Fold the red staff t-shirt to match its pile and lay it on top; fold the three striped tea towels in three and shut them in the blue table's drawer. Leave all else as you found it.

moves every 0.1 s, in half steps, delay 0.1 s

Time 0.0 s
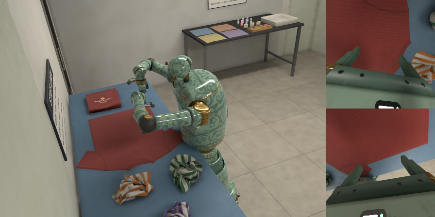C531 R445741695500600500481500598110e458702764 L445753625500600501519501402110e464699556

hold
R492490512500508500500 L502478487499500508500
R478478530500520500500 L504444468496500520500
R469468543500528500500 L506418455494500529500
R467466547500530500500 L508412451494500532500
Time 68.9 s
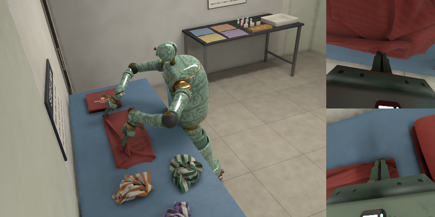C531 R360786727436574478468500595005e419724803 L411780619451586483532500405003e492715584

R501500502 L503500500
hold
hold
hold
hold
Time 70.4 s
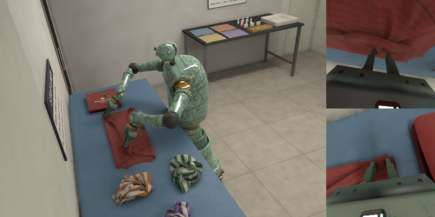C531 R361787727437574478468500595030e419724804 L412781620452586484532500405029e493715584

R506496500 L504496502
R507492502502500496500 L501494502
R519466507505500485500 L496478501503498492500
R535436512510500472500 L492462499507498483500
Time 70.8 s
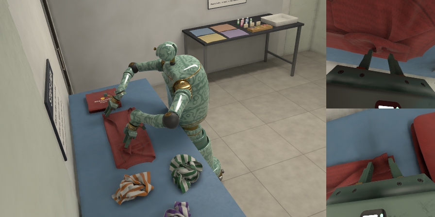C531 R362785728438576479468500595044e419723804 L413780620452586484532500405044e493715584

R543422516512500465500 L489452499507500478500
R544420514512500463500 L490452501507500478500
R544418514512500463500 L490452501507500478500
R544416514512500463500 L489452502506500479500
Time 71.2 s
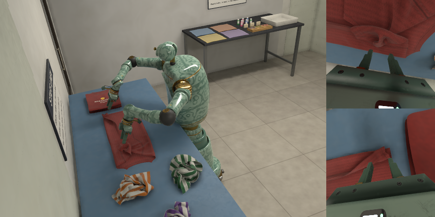C531 R372767731461591487467500594044e418706805 L410769620468594489533500406044e487709586

R547416514512502463500 L490452501507500481500
R543422513511502464500 L490454501507500481500
R528450508509500476500 L494470500505500488500
R511480504 L498488501
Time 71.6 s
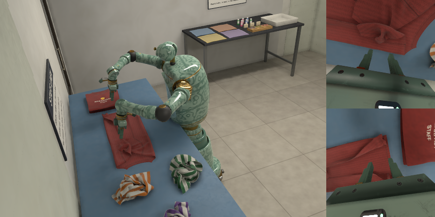C531 R379753733481598493467500595044e419697803 L408760620480598493533500405044e483705588

hold
hold
hold
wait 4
R495518470498504501492 L490512498499500498500
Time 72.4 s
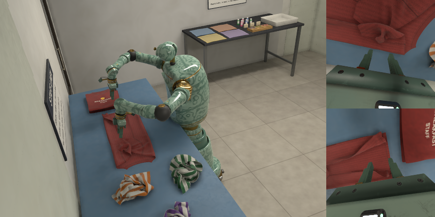C531 R380752734483598495467500594044e419695802 L408760620480598494533501406044e482704588

R486538438498508504483e478532445 L480526499
R480548422498510504500e476536428 L473536497500500497500
R481548424498510504491 L473534497
R484544427500510506500 L477530499502500499500
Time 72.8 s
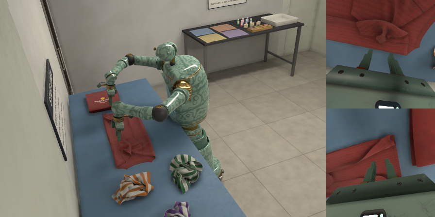C531 R376760721481598495473500596018e415700792 L404766619482598493533500406044e478706590

R484546427498510507492 L477530499
R482546422497510505500 L475532498
R481546424497508505491 L473532497499500498500
R482544425498508507500 L475532498
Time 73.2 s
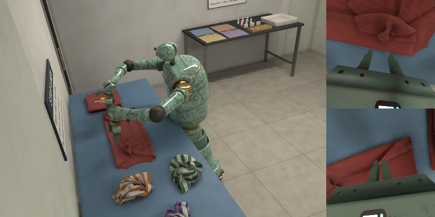C531 R373770706478597496480500598000e413706775 L398773619483598494533500406044e474709592

R485546431498508507500 L477532499502500499500
R490548455498506504500 L486538499
R495552483 L496546498
R499554498 L501550502
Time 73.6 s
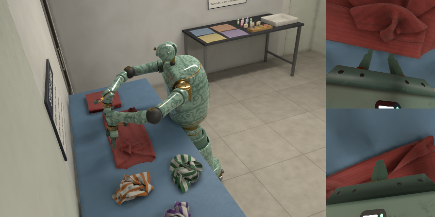C531 R370781694475597496484500599000e415713760 L394781618484599495533500406044e469712595

R501550507 L505548503
R501530523500500497500 L518530505502500496500
R501510544500500494500 L533508511502500490500
R503500556501500492500 L542496514504500489500
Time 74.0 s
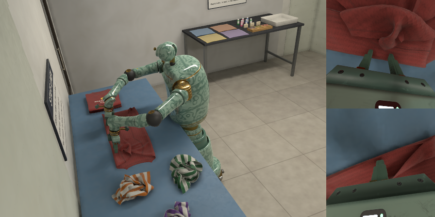C531 R370789697477597496484500599000e416719760 L397789619486599495533500406044e469717596

R505500557502500490500 L541494517504500489500
R502500554502500490500 L542496514505500488500
R502498554502500490500e496502546 L542498514505500488500
R505498554501500489500 L543496513504500489500
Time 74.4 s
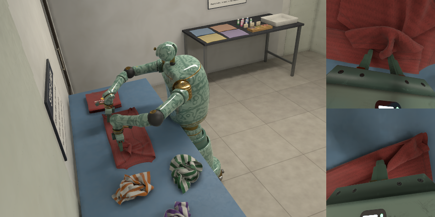C531 R370789709483598497484500599000e414718770 L405788622495600498533500406044e471716594

R508500552501500489500 L544494514504500489500
R508498549504500489500 L547494514504500489500
R508498549504500489500 L547496514504500489500
R508498549502502487500 L546496513504500489500
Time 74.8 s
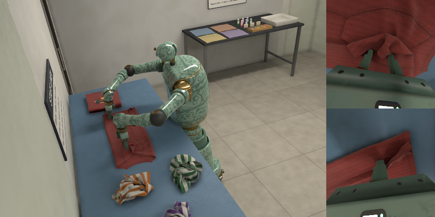C531 R372789719491600498484500599000e413718779 L415788625502600501533500405044e474715592

R509500550501502489500 L546494516504500489500
R517498546502500493500 L551494516
R524498546502500496500 L556496515
R528498542502500496500 L559498515
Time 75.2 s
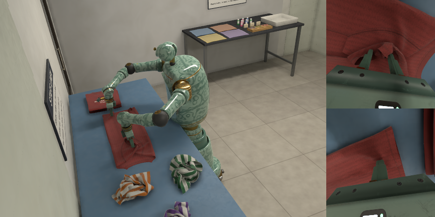C531 R375789730497600499485500599000e414717790 L426787629508600502533500406044e480714589

R527500543 L557498517
R527500543500500497500 L557498517
R528494542500500497510 L554494516
R535468528500500497507 L539478511500500500500
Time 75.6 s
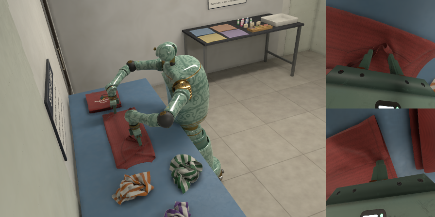C531 R380789738499600500485500599000e416716797 L437787632508600502533500406044e485715586

R540440513 L521460506500500503500
R541426504502500499506 L511450504
R542426503502500499511 L508450503500500503500
R542426503 L508450503497500503500
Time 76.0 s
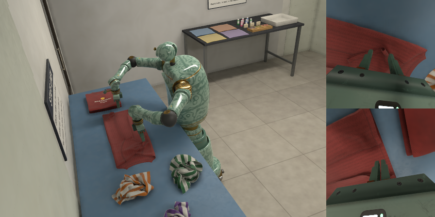C531 R389775741500600500484500599015e418708806 L441777633506600502533500406044e491711584

R544426504499500498505 L511450504497500503500e509476498
R545424503 L511450504500500503500e510478499
R545424503502500499505 L510450502500500503500e516478497
R542424503e512464511 L508450503498500504500e513478497
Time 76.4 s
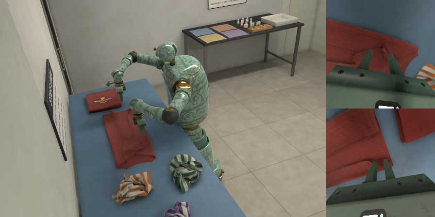C531 R397762742500600500484500599025e421702809 L443768634504600501533500405044e493708584

R544424504499500498505 L511450504498500504500e510482499
R544428504 L510452505
R540428503 L508452503500500503500
R527456500 L507470502
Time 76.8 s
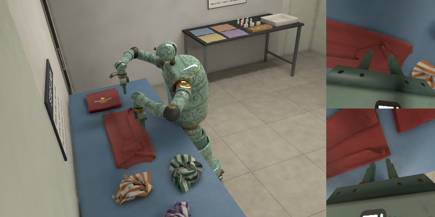C531 R407745743500600499484501599030e424692813 L445756635501600500533500405044e496703583

R511482501 L503490500498500501500
hold
hold
hold
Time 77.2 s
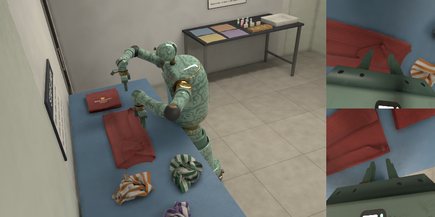C531 R408742743500600499484501599030e425691813 L445755635500600500533500405044e496703583

hold
R500500500
hold
hold
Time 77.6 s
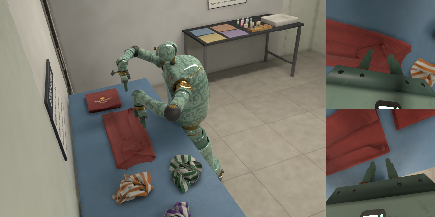C531 R408742743500600499484501599030e425691813 L446755635500600500533500405044e496703583

hold
B501492500
B503477499
B505463498
B506457498
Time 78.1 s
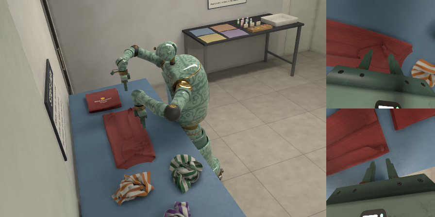C531 R407742748500600500484500599030e422691821 L444755640500600500533500405044e493703591

B505461499
B503474499
hold
hold
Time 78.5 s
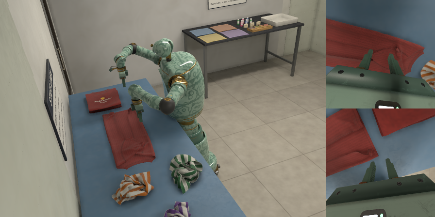C531 R402743763500600499485501599030e419691832 L439755654500600499532499405044e489703602

hold
hold
hold
hold
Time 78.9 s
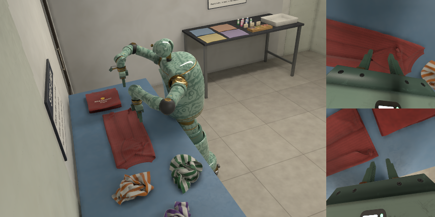C531 R402742762500600500485500599030e419691832 L439755654500600500532500405044e489703602

L502498499
hold
hold
hold
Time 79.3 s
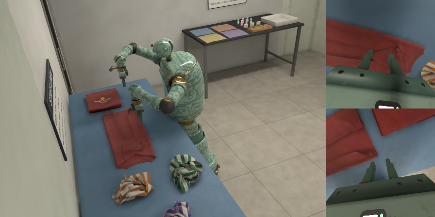C531 R402742762500600500485501599030e419691832 L439755654500600500532500405044e489703602

R512534487500496500497 L499502511
R526570472500490500496 L496504522
R529588466500488500500 L495506528
R529586466500488500500 L495506528
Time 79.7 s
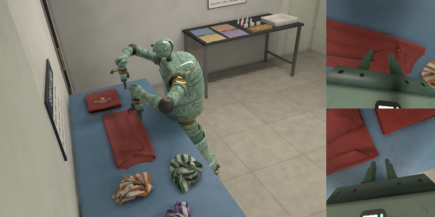C531 R405750760500600500482500598026e417695830 L438755656500600500532500405044e487702603

R532584467500488500500 L495504528
R532584467498486501496 L494504527
R530584468498486501500 L494506527
R527582471500488500500 L495506528
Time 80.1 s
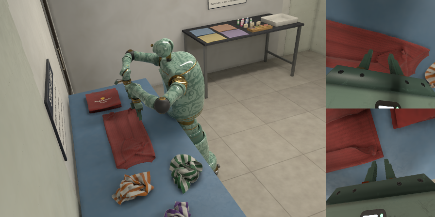C531 R411768753500600500473500596022e413704824 L437757662500600499532499405044e481702605

R518570481 L494504529
R508558493 L492504533
R503550500498500501500 L492504536
R497546500 L493504535
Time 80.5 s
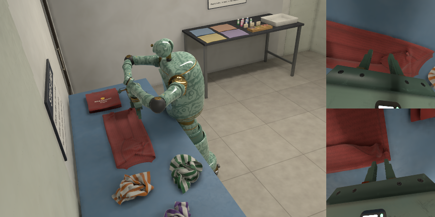C531 R415783748501600500468500595022e411713818 L436758668500600499532499405044e474702608

R479528494500500503500 L494504529
R458508489498500504500 L494504524
R448498487498500504500 L496502522
R448498487 L496502522
